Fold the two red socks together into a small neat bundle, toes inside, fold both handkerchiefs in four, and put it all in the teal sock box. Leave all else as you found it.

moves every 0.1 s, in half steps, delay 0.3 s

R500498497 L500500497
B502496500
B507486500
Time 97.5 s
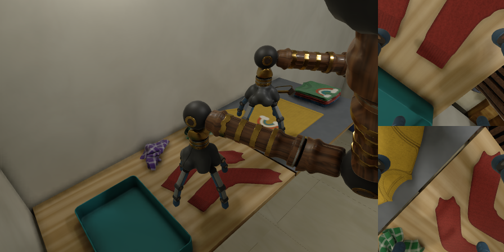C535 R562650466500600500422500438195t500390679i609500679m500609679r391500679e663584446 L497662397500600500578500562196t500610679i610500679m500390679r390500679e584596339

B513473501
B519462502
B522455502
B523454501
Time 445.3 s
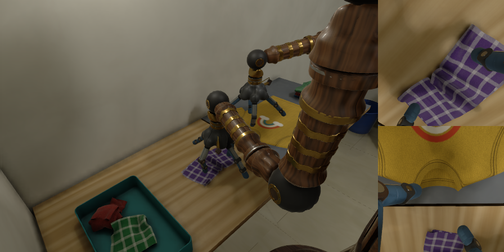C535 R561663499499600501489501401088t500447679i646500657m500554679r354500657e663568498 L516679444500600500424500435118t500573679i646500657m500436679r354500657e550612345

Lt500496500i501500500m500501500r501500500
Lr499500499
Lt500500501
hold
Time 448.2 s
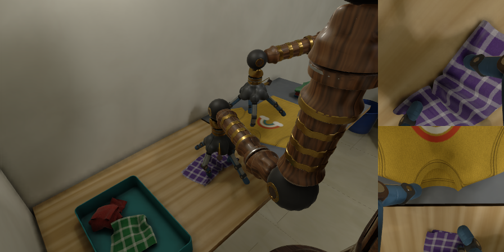C535 R561663499499600501489501401088t500447679i646500657m500554679r354500657e663568498 L517689445500600499423499436100t500560679i647500657m500441679r354500657e549612346

Lt500501500m500498500
Lt500507500m500491500
L500500497t500514500m500484500
Lt500521499m500477499
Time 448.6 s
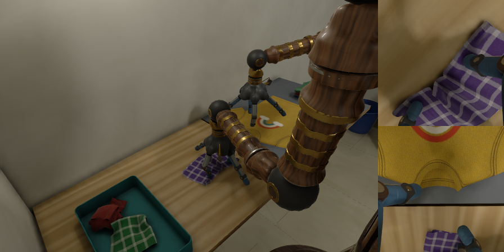C535 R561663499499600501489501401088t500447679i646500657m500554679r354500657e663568498 L517690445500600500423500436100t500560679i647500657m500440679r354500657e549612346

Lt500519500m499472499
Lt500515500m499471498
Lm500478497
Lm500498500
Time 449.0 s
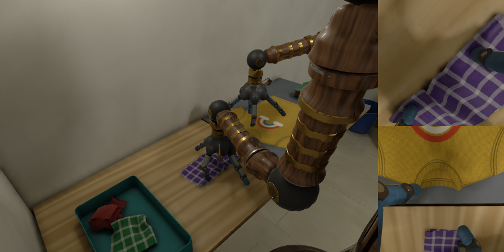C535 R561663499499600501489501401088t500447679i646500657m500554679r354500657e663568498 L517690445500600500423500436136t500578679i647500657m500422678r354500657e550612346

Lm500509502
Lm500511502
Lt500495500i499500501m500506502r501500501
Lt500487500i497500503m500513502r505500504
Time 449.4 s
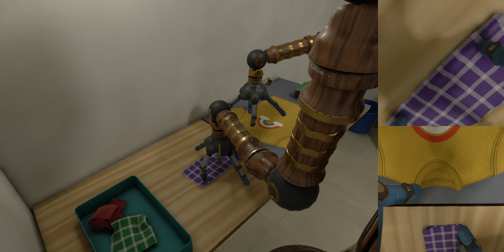C535 R561663499499600501489501401088t500447679i646500657m500554679r354500657e663568498 L517690445500600500423500436168t500589679i647500657m500402677r354500657e550612346

Lt500479500i493500506m500525502r507500506
Lt500477499i491500508m500534500r508500506
Lt500486499i492500506m500524499r508500506
Lt500493499i492500506m500511498r508500506
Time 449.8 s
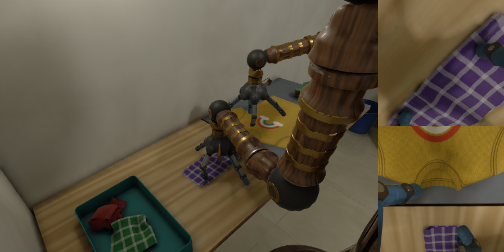C535 R561663499499600501489501401088t500447679i646500657m500554679r354500657e663568498 L518690445500600500423500436147t500580679i645500659m500413680r357500660e550612346

Lt500486498i492500506m500511497r508500505
Lt500489499i492500505m500506498r508500505
Li493500504m500503500r508500505
L499496499t500497501i498500501m500500501r508500505
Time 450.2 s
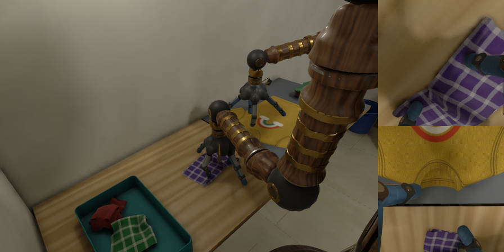C535 R561663499499600501489501401088t500447679i646500657m500554679r354500657e663568498 L517690445500600500423500436101t500561678i634500667m500440679r366500667e550612345

L499494499i499500500r503500502
L500486497i501500499r497500498
L500478497i504500497r492500495
L500472497t500509501i518500487m500497501r484500489
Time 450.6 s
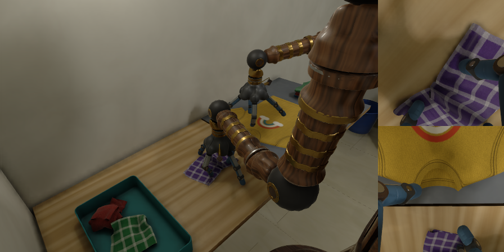C535 R561663499499600501489501401088t500447679i646500657m500554679r354500657e663568498 L517690445500600500423500436086t500550678i628500671m500445678r376500673e549612346

L500468497t500514501i518500487m500491501r484500489
L500472497t500518501m500486501r487500490
L500476497t500518500m500483500r493500494
L500486497t500518500m500482500
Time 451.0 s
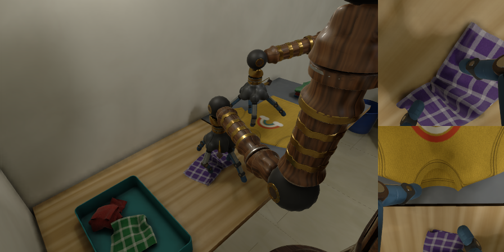C535 R561663499499600501489501401088t500447679i646500657m500554679r354500657e663568498 L517685445500600500423500436091t500554679i638500664m500444679r365500666e550612345

Lt500517500m500482500r495500496
Lt500514500m500485500
Lr496500497
hold
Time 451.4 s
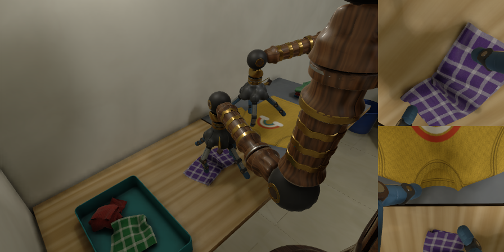C535 R561663499499600501489501401088t500447679i646500657m500554679r354500657e663568498 L517681445500600500423500436134t500577679i646500657m500424679r358500661e550612345

hold
L499498499
L501498499503500497500
L507500499509500492500
L513504496512500486500
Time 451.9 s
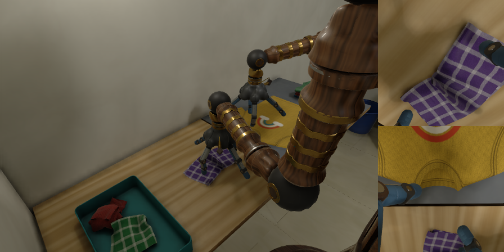C535 R561663499499600501489501401088t500447679i646500657m500554679r354500657e663568498 L517681445500600500423500436157t500588679i646500657m500412679r354500658e550612345

L517508495516498479500
L517512498516498479500
L510516499512498486500
L503518497
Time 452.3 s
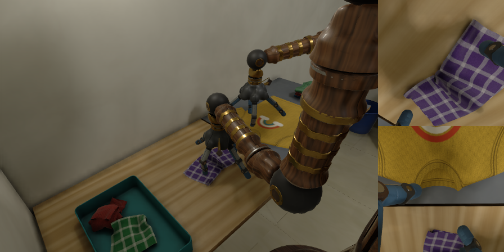C535 R561663499499600501489501401088t500447679i646500657m500554679r354500657e663568498 L519681445506600504423507436157t500588679i646500657m500412679r355500658e551612343

L497512494
L493504493
L487500490
L480500485
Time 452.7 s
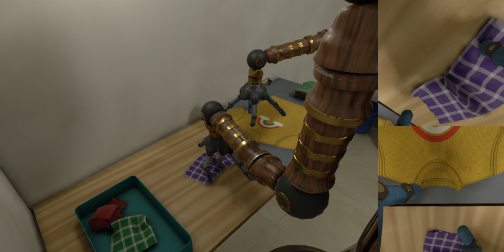C535 R561663499499600501489501401088t500447679i646500657m500554679r354500657e663568498 L522685445516598513425520437157t500588679i646500657m500412679r355500658e553613341

L472500482
L469498482
L468498481
L469500480
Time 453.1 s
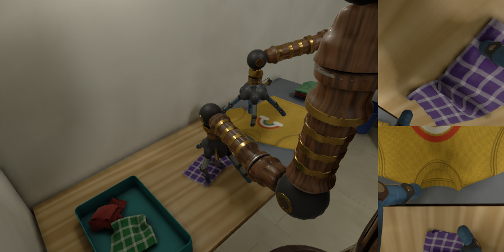C535 R561663499499600501489501401088t500447679i646500657m500554679r354500657e663568498 L519685444516598513425520437157t500588679i646500657m500412679r355500658e553613340

L469500480
L469498480
L469498482
L473500484
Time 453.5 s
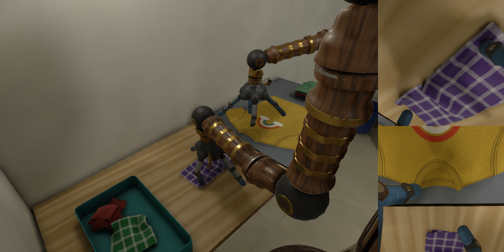C535 R561663499499600501489501401088t500447679i646500657m500554679r354500657e663568498 L512685440516598513425520437157t500588679i646500657m500412679r355500658e553613340

L479498487
L487492490
L499480496499500501500
L513468505494500506500
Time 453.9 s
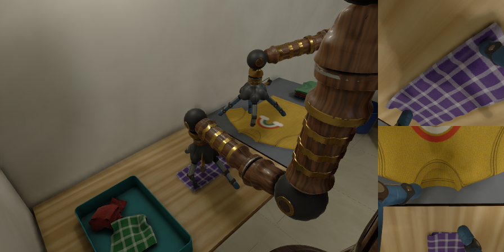C535 R561663499499600501489501401088t500447679i646500657m500554679r354500657e663568498 L506685436516598513425520437157t500588679i646500657m500412679r355500658e552613340

L531460515488500517500
L539464518483500522500
L535474516484500518500
L522486512490500513500
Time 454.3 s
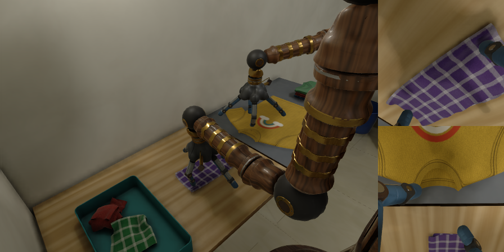C535 R561663499499600501489501401088t500447679i646500657m500554679r354500657e663568498 L505681436514598511425518436157t500588679i646500657m500412679r355500658e552613340

L511494503
hold
L500500497500500500500
hold
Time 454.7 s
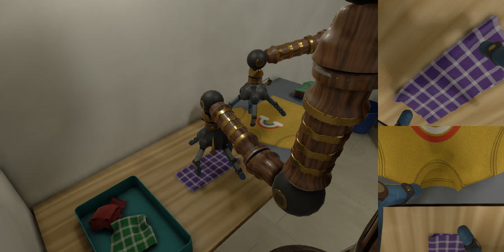C535 R561663499499600501489501401088t500447679i646500657m500554679r354500657e663568498 L512676439500600501424501435157t500588679i646500657m500412679r355500658e551612342

hold
Lt500493500m500503500
Lt500492500
Lt500494500m500504500
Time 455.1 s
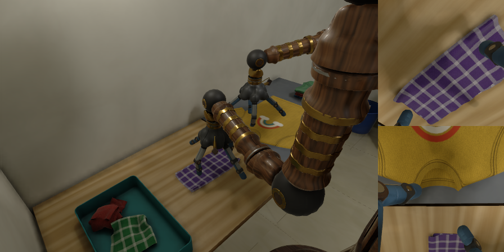C535 R561663499499600501489501401088t500447679i646500657m500554679r354500657e663568498 L512676439500600500424500435157t500588679i646500657m500412679r355500658e551612343

Lt500499500m500504500
hold
Lt500500499m500504500
Lt500498500m500504500
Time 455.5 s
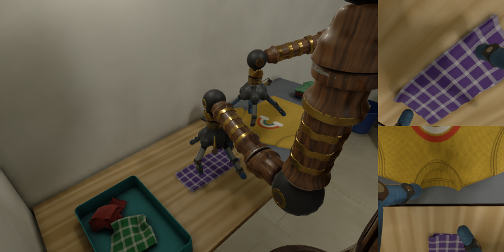C535 R561663499499600501489501401088t500447679i646500657m500554679r354500657e663568498 L512676440500600500424500435147t500581679i646500657m500415679r355500658e551612343

Lt500497500m500504500
Lt500497500m500504499
Lt500497500m500504500
Lm500505500
Lt500498500m500505500
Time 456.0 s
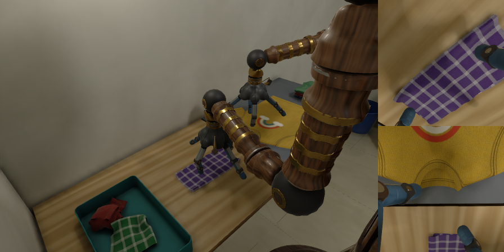C535 R561663499499600501489501401088t500447679i646500657m500554679r354500657e663568498 L512676440500600500424500435140t500580679i646500657m500420679r355500658e551612343

Lt500498500m500505500
Lt500497500m500505500
Lt500495500m500505500
Lt500495500m500505500
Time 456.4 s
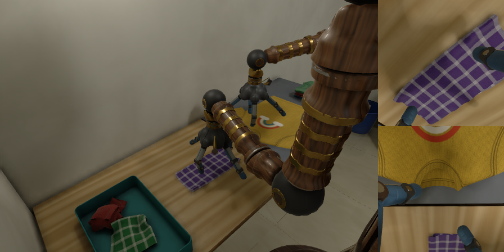C535 R561663499499600501489501401088t500447679i646500657m500554679r354500657e663568498 L512676440500600500424500435131t500577679i646500657m500426679r355500658e551612343

Lt500496500m500505500
Lt500495500m500505500
Lt500495500m500505500
Lt500495500m500505500
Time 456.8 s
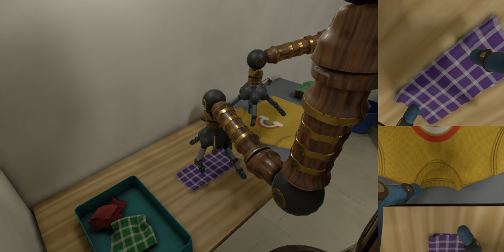C535 R561663499499600501489501401088t500447679i646500657m500554679r354500657e663568498 L512676440500600500424500435120t500571679i646500657m500432679r355500658e551612343

Lt500495500m500505500
Lt500495500m500505500
Lt500495500m500505500
Lt500495500m500505500
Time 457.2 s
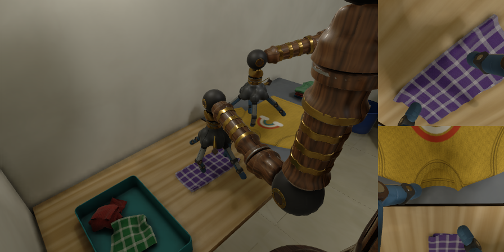C535 R561663499499600501489501401088t500447679i646500657m500554679r354500657e663568498 L512676440500600500424500435108t500565679i646500657m500438679r355500658e551612343

Lt500495500m500505500
Lt500495500m500505500
Lt500495500m500505500
Lt500495500m500505500
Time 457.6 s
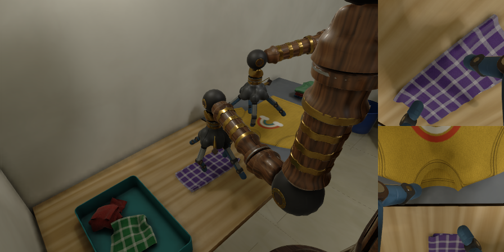C535 R561663499499600501489501401088t500447679i646500657m500554679r354500657e663568498 L512676440500600500424500435096t500559679i646500657m500443679r355500658e551612343

Lt500495500m500505500
Lt500495500m500505500
Lt500495500m500505500
Lt500495500m500505500
